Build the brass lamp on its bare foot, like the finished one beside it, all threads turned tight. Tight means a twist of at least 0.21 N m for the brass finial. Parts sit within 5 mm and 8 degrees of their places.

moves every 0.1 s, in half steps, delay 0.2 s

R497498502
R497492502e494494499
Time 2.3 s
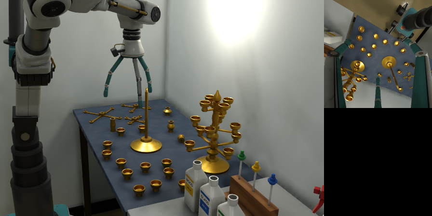C521 R476607549500600500464500593175t500404700i583548700m417548700e432515474

R496478501e483470506
R496460501e473442513
R496442501501500497500e467422519
R494432502e467412522
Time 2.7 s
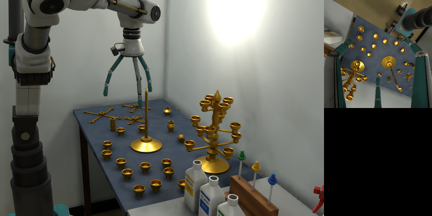C521 R476605549499600500464500593175t500404700i583548700m417548700e431514475

R497432502e473414520
R498434501e479418519
R498438501e482422516
R498440501500500500500e487424516
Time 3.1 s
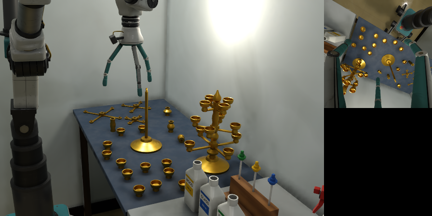C521 R476595549500600500464500593175t500404700i583548700m417548700e425500479

R498442501e488424518
R499442503e489424519
R499450503e491426520
R498464501e494436520
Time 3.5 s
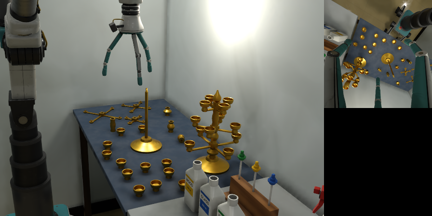C521 R476586549500600500464500593175t500404700i583548700m417548700e422487482

R498480501500500500500e497458517
hold
hold
R497496502500500500500
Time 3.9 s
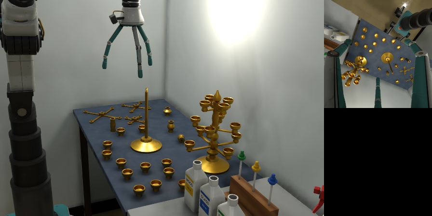C521 R476581549500600500464500593175t500404700i583548700m417548700e421476486

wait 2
R482512490500484500500e512534456
R468532476500464500500e526568419
R457566464500444500500e537598395
R454592459500430500500e537604399
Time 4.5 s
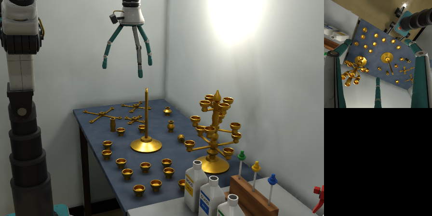C521 R476581549500600500462500593175t500404700i583548700m417548700e421476486

R452612460499420498500
R450620461499416498500
R446620461499416498500
R445614460500418500500
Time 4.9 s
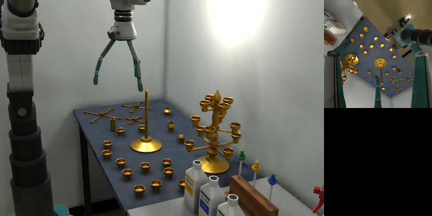C521 R470594542499600500434500575175t500404700i583548700m417548700e426490471

R448594465500430500500
R456570469500444500500
R468540480500464500500
hold
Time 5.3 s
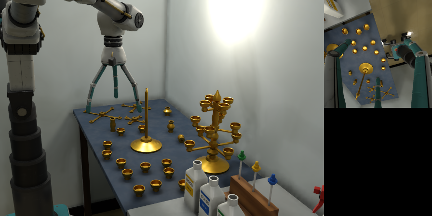C521 R462612536500600500408500539175t500404700i583548700m417548700e429504461

hold
R496500501
hold
hold
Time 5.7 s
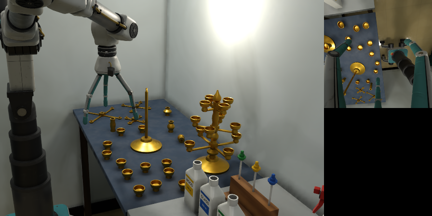C521 R458618533500600500403500524175t500404700i583548700m417548700e428509457

hold
hold
R498496501499502498500
R498496497
R498496494499504498500e485514481
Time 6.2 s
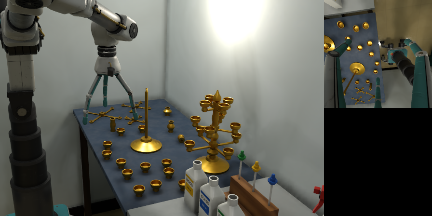C521 R458618533500600500403500524175t500404700i583548700m417548700e428509457

R498496489502506499500e479522478
R498496487502508499500e476530470
R499496484502508499500e470532469
R498496482502508499500e469538468
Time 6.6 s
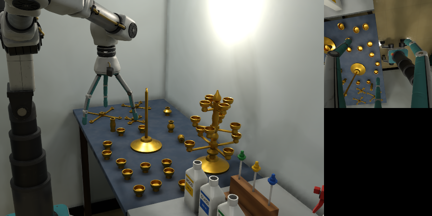C521 R458617531500600500403500526175t500404700i583548700m417548700e427510456

R496496483503510501500e468540469
R495496484503510501500e468546466
R496498486503510501500e471552466
R495500489503508501500e474556467
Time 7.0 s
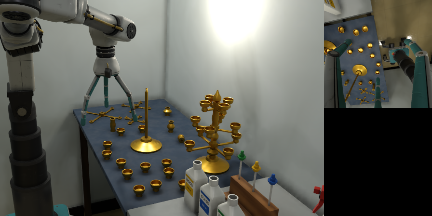C521 R458617528501600502405500531175t500404700i583548700m417548700e423515451

R495502492506508501500e473556473
R493504497506506501500e478560474
R491504501504506502500e485560477
R492506505504504502500e492564481
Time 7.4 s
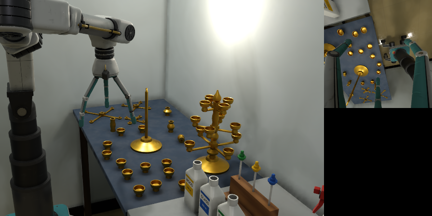C521 R457617526500600505407499535175t500404700i583548700m417548700e419524446

R491506508504502502500e495564484
R493506512504498502500e500560488
R493504514e506554494
R497504517501496502500e511550495
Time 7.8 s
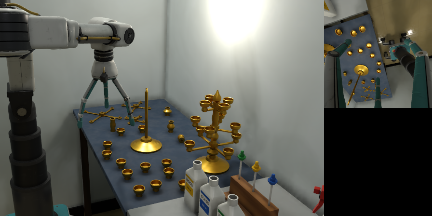C521 R456619526499600507407496537175t500404700i583548700m417548700e418535443

R496502519499494503500e518546498
R498500518498492501500e523546502
R498500518498492501500e522538505
R502498518497492499500e526532507
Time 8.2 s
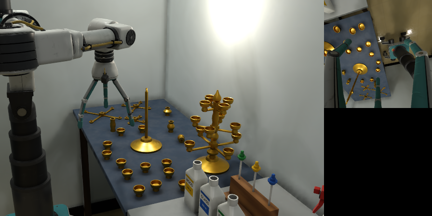C521 R456619529498600508406495535175t500404700i583548700m417548700e420544442

R501496516494492499500e527524509
R503494515494490499500e525516510
R503494512493490497500e524512508
R502494511493492497500e520508509
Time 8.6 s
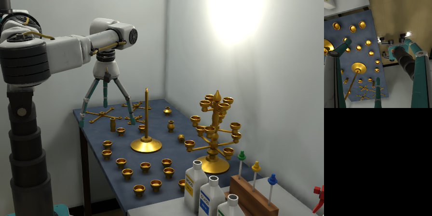C521 R456620531497600506405496531175t500404700i583548700m417548700e426551444

R504492509493494497500e517506508
R503492508493494497500
R502492506
R501494504496496498500
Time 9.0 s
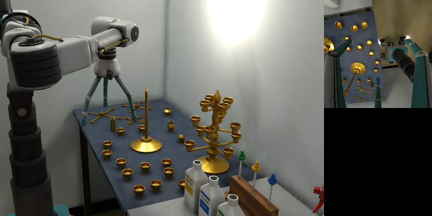C521 R457619532498600503404498527175t500404700i583548700m417548700e431553446

R501494504496496498500
hold
R499496503
hold
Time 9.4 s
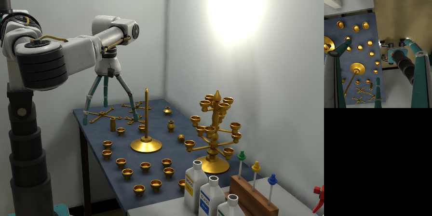C521 R458618533499600501403499524175t500404700i583548700m417548700e434553448

hold
hold
hold
R495496503
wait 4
B502507500
B505519500
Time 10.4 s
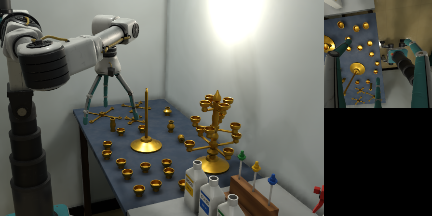C521 R458618533500600500403500524175t500404700i583548700m417548700e435554448

B509534499
B512546499
B514554499
B515557499
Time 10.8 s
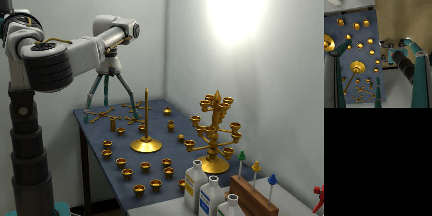C521 R458618538500600501403499524175t500404700i583548700m417548700e435554456

B515555499
B514548499
B511538500
B508526500
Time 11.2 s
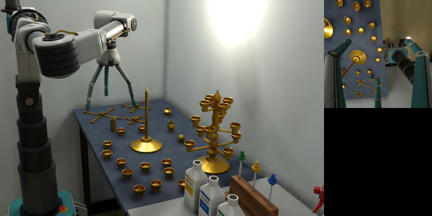C521 R454617566500600500403500524175t500404700i583548700m417548700e433554482

B504513500
hold
hold
hold
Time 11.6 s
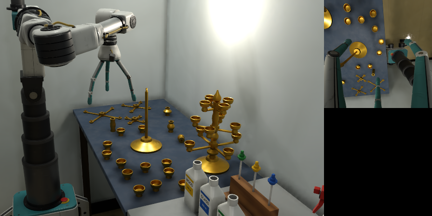C521 R453617579500600500403500524175t500404700i583548700m417548700e428553493

hold
hold
hold
hold
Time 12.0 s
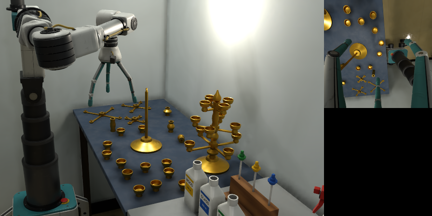C521 R454618576499600501403499525175t500404700i583548700m417548700e428553492

hold
hold
hold
R510486529501504497500t500504500i497498500m503498500
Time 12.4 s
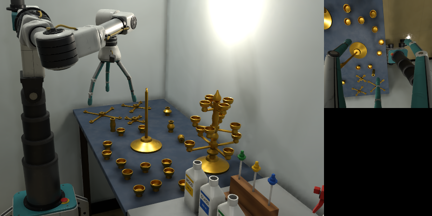C521 R453618578500600500403500524175t500404700i583548700m417548700e430554493

R525474560501508494500t500509500i492495500m508495500
R544466600502512492500t500512500i490494500m510494500
R557468628502516489500t500511500i490495500m510495500
R563476648503518486500t500511500i490495500m510495500
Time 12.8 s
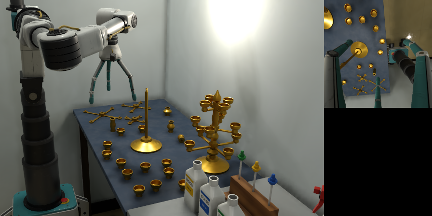C521 R454616581501600501403501526169t500409700i579545700m421545700e434555496

R566484655505520485500t500511500i491495500m509495500
R567496657505520485500t500511500i491494500m509494500e612520642
R567506657506520487500t500511500i491494500m509494500e594514640
R567516657506520487500t500511500i490494500m509494500
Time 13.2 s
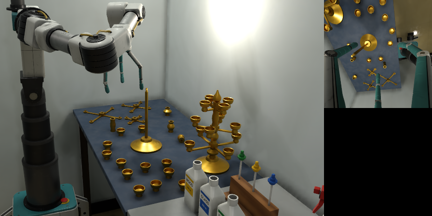C521 R465613601507600501406506535137t500425700i565538700m435538700e457561515

R566524655507520486500t500511500i490495500m510495500
R566532653507520486500t500511500i490495500m510495500
R565540651507520486500t500511500i490494500m510495500
R564548649507520486500t500512500i490494500m510494500
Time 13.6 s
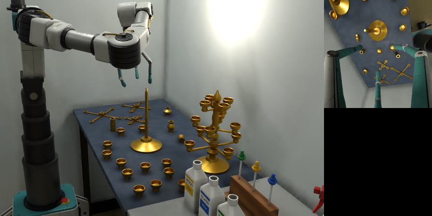C521 R477615626514599502411511545108t500441700i552530700m447530700e472563539

R563556648509518485500t500512500i490494500m510494500
R562564643509518485500t500512500i490494500m510494500
R563572640509518485500t500505500i496497500m509495500
R561582637509518485500t500504500i495497500m505497500
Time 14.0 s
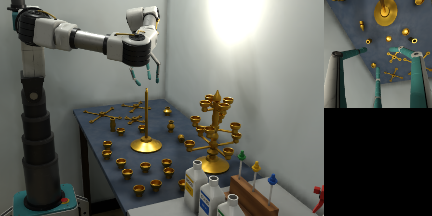C521 R489622650521598504418516555077t500457700i539523700m461523700e479567560

R559590631510518486500t500504499i495497499m503498499
R556600626510518486500t500512498i486492497m511493497
R554608620512518485500t500502500i498499500m503498500
R549618611512518485500t500496501i503502501m497502501
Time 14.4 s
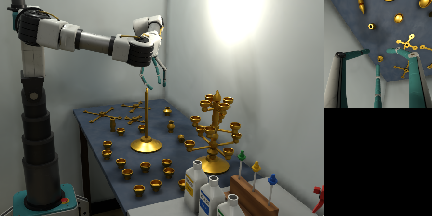C521 R499634672528596505425519563059t500465700i532518700m469518700e479573580

R545620602510518486500
R535608582510516489500
R526588562508512490500i501501500
R514558536
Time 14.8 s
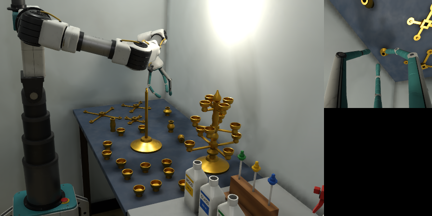C521 R508652690535593506433520572056t500465700i530517699m470517699e476581596

R506530517
hold
R499502503
hold
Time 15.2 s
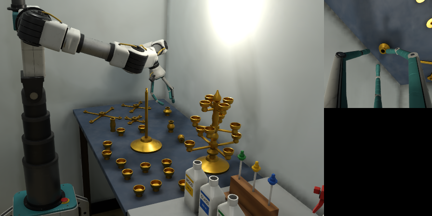C521 R512663698539592507438521576057t500465700i530518699m469518699e472586604

hold
R496516501502500499500
R494534502
R494552502
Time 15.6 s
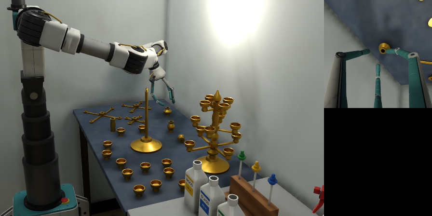C521 R512664698540592508438520576057t500465700i530518699m469518699e472586604

R494558502
R496560501
R497556502t500503500i498499500m502499500
R497542499t500505500i500499500m507496500
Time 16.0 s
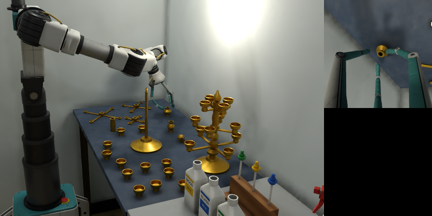C521 R512671698540591508438520576058t500465700i530518699m469518699e471590605

R498524501t500505500i501500500m509495500
Rt500505500i501501500m504498500
Rt500501500i499500500
Rt500505499i493497500m505497499
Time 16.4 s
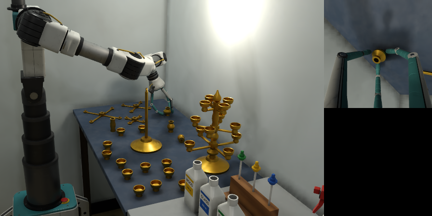C521 R512678698540591508438520576049t500470700i530517699m476514699e469593606

R498502501t500509498i488493498m512493497
Rt500513496i484491496m516490495
R497494502t500512496i487492496m515491495
R497476502t500507498i494496498m508495497
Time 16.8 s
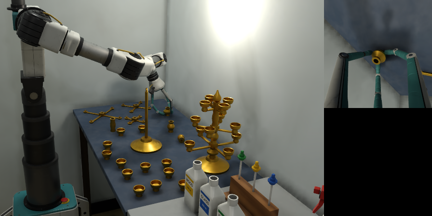C521 R512679698540591508438520576037t500475699i523513698m480512699e469593606

R498456501i493495498m509494497
R498436501t500508498i490494497m510492496e517466496
R497428499t500509498i487493497m512491496
R497442499t500510497i487493496m513490495
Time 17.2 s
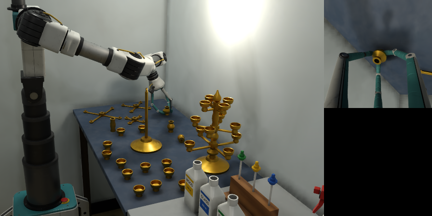C521 R512677699540591508438520576034t500477698i522513698m482512698e469592605

hold
hold
Rt500510498
hold
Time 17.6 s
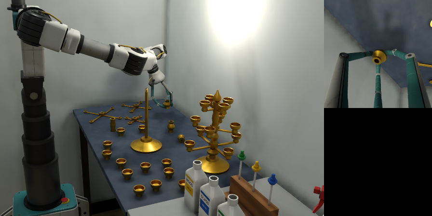C521 R512668698540591508438520576034t500477698i522513698m482511698e471588604

hold
R494468487500498500500
R490440471500494500500
R484406446500490500500
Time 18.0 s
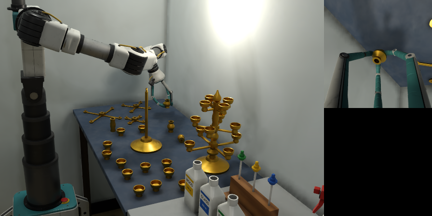C521 R512668698540591508438520576034t500477698i522513698m482511698e472587604

R479386423498488501500
R474378405498488501500
R471380393498486501500
R467384383498486501500
